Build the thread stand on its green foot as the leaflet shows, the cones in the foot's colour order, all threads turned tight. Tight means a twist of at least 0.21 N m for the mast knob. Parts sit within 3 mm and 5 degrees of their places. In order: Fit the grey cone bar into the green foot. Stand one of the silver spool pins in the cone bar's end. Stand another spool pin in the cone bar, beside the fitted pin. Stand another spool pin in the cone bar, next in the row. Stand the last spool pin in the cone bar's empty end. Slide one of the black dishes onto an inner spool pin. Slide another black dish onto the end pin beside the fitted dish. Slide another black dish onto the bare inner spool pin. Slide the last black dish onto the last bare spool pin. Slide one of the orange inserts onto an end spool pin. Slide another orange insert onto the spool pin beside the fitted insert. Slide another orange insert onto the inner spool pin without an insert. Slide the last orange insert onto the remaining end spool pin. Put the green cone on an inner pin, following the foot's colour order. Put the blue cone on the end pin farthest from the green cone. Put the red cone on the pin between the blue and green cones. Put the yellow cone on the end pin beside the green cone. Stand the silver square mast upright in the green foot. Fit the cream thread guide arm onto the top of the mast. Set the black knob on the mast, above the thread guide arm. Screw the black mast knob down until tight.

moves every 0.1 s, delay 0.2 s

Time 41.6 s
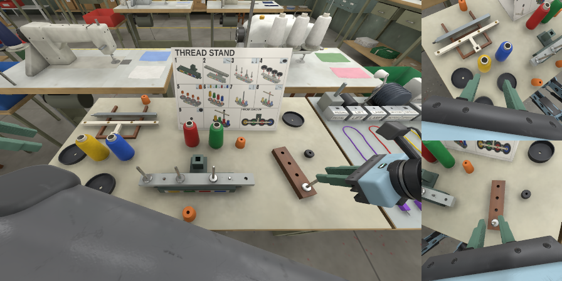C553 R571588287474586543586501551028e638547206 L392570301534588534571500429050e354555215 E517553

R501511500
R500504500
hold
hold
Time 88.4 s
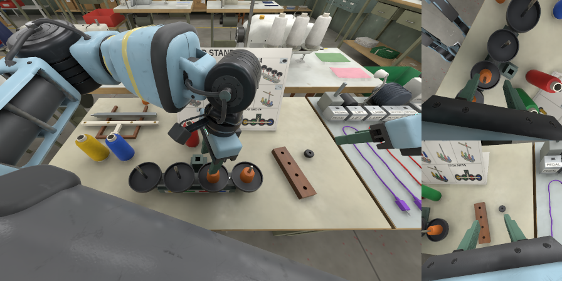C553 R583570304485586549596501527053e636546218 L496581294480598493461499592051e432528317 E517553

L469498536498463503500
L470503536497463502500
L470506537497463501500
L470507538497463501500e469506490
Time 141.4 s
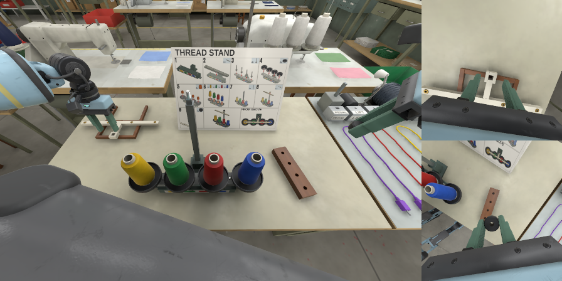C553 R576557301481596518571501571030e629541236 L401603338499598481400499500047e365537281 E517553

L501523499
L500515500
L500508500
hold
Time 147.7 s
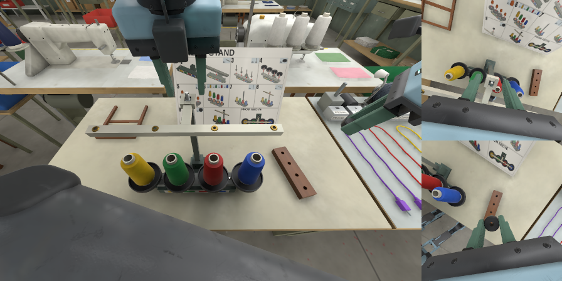C553 R569555301480596518570501571030e626538240 L486539308498598518600501507046e411498303 E517553

R448481504501500500500 L446499501504504500500
R448481503e470471525 L446505501504504501500e452528484
R449481503e468467522 L447508501504504501500
R449480504e464474523 L447510501505504501500
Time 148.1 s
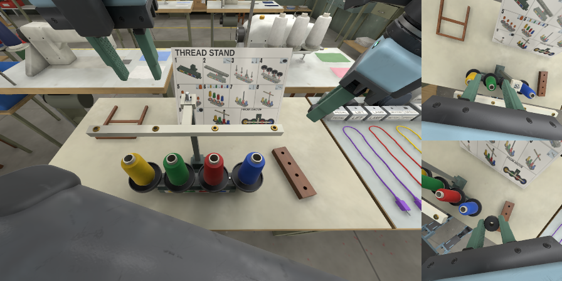C553 R546547303481596518570500571030e615530254 L466533308499597523600500502046e392502296 E517553

R448481504e460479523 L446511501505504500500
R448481504 L446510501505504500500e459539466
R448481503 L447510501504505500500
R449482504501500500500e453486517 L447510502504505500500
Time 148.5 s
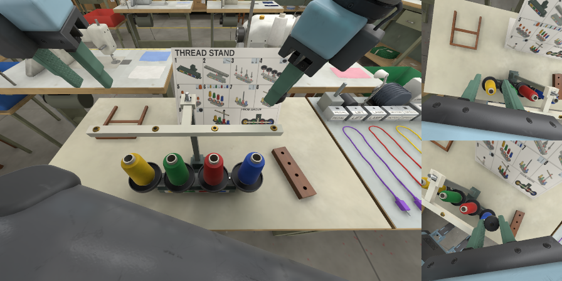C553 R524538304481596519570500571030e599517264 L442537309501595530600500495046e372517284 E517553

R448483504e447500520 L447510501505504500500
R448486504501500501500e443509520 L448510501505504500500
R455493504e452508513 L448511501505504500500e482528445
R470501502e474496503 L448513501504504500500e486522440
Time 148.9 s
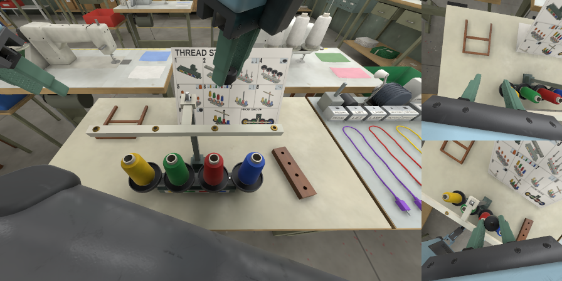C553 R498530306482596519570499571030e571513275 L416542309505593537599500487046e355537260 E517553

R485504501e490493499 L450517501504505500500e491517441
Re498496499 L453523501505505500500e497519443
R499501500 L459532501505504500500e502519448
L468539501504503500500e505519456
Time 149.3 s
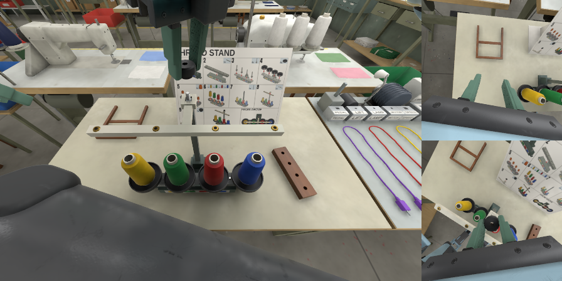C553 R487530306481596520570499571030e564512276 L397548310508591541598500481046e351544241 E517553

L479540501503503500500e506517466
L489535500503503499500
L496523500
L499510500
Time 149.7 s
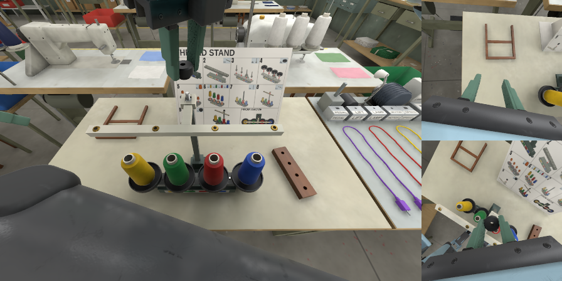C553 R486530306481596520570499571030e564512276 L382564310511588546597500476046e353552221 E517553

hold
hold
hold
R500505500
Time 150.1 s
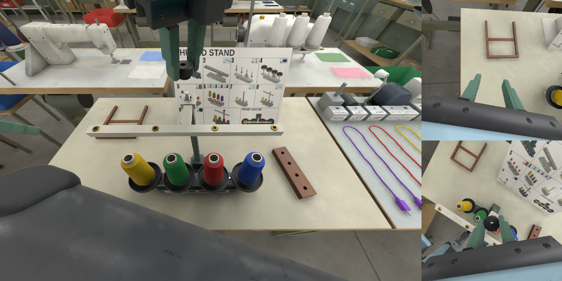C553 R486530306481596520570499571030e564512276 L381570310513587547597500474046e354553217 E517553

R500511500e506500499
R500514501e506499499
R500513500e506499499
R499512500
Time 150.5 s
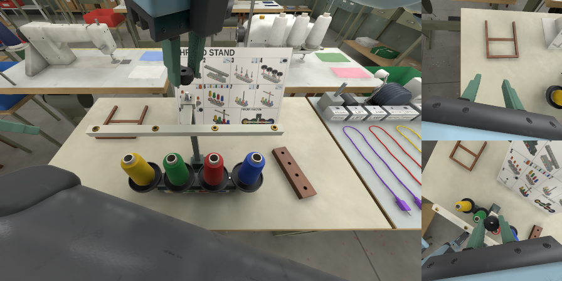C553 R486534306481596520570499571030e565512275 L381570310513587547597500474046e354553217 E517553

R500511501
R500510501
R500508500
hold
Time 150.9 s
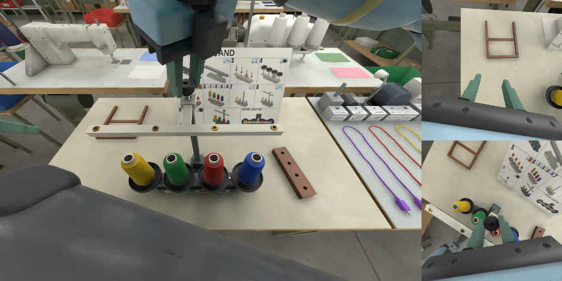C553 R486538307481596520570499571030e567513276 L381570310513587547597500475046e354553217 E517553

R500501500
hold
hold
R500501500500500500523
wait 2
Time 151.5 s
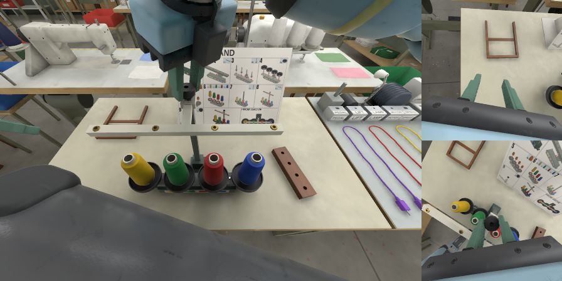C553 R486540307481596520570499571029e567514276 L381570310513587547597500475046e354553217 E517553

hold
hold
hold
R500496500500498500500
R500489500499496499500
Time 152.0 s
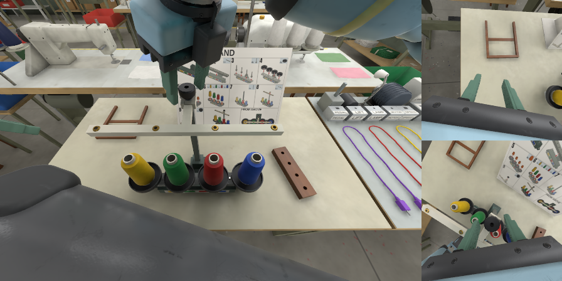C553 R486540307481596520570499571052e567514276 L381570310513587547597500475046e354553217 E517553

R499488499499488498500
R499493499498476497500
R499498498497467496500e495499500
R500499498498464496500e494495499
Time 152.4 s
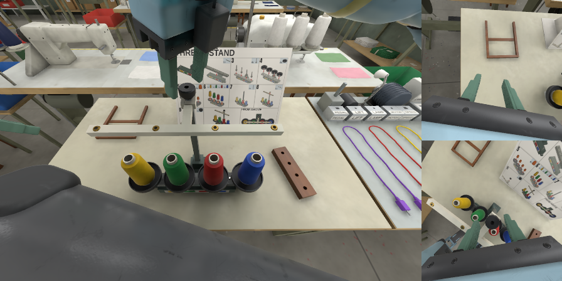C553 R486536306481597516560499580052e566513276 L381570310513587547597500475046e354553217 E517553

R500499498499464496500e493492498
R500499498499464495500e490489497
R500498499500464495500e490486495
R501499500500464495500e489489496
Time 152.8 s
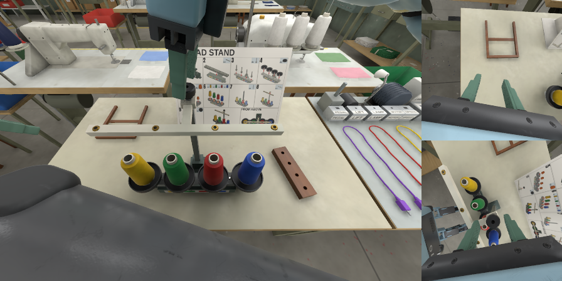C553 R486536305483598502504499600052e562510275 L381570310513587547597500475046e354553217 E517553

R501499500501464495500e488489496
R500499500502464496500e489490496
R501498500503464496500e491489495
R501498501503464496500e491487494
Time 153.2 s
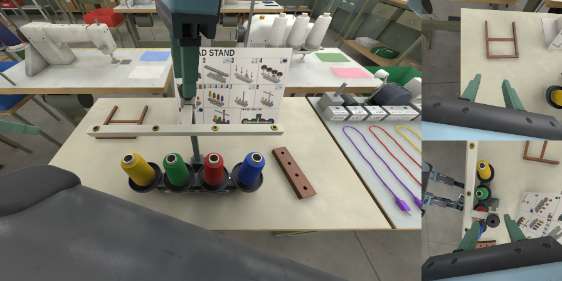C553 R486535305490599496457499590052e558506274 L381570310513587547597500475046e354553217 E517553

R500499501503464496500e493487493
R500499502504465497500e495487493
R500499502504468498500
R500500501503474499500
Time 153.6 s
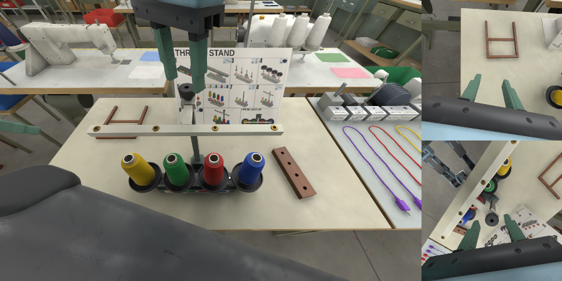C553 R486535306498600498417499555052e554501271 L381570310513587547597500475046e354553217 E517553

R500500501502483499500
R500500501501492499500
hold
hold
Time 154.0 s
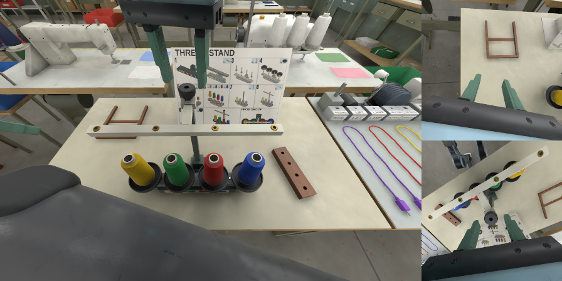C553 R486535307500600502403499525052e553500271 L381570310513587547597500475046e354553217 E517553

hold
R501508500500501501500
R502515499501502501500e509503502
R502515500e507502501
R501510500
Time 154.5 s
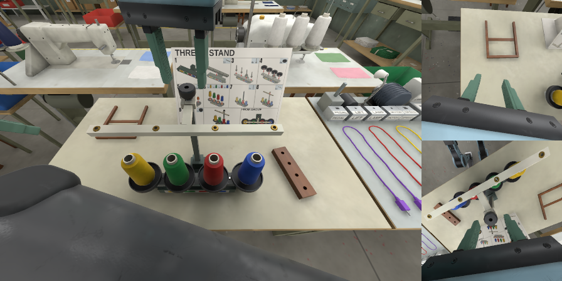C553 R486536306499600502403499524052e554500271 L381570310513587547597500475046e354553217 E517553

L500500500
R500501500
hold
hold
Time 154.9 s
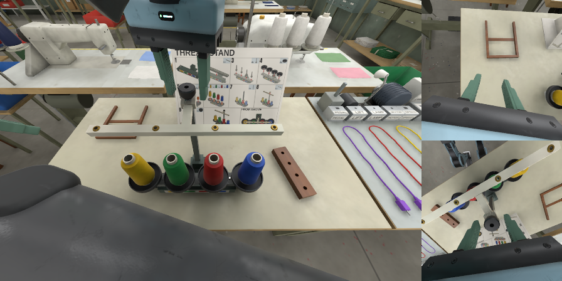C553 R487540306499600503403499526052e556501271 L381570310513587547597500475046e354553217 E517553

R500500500500500500462
hold
hold
hold
hold
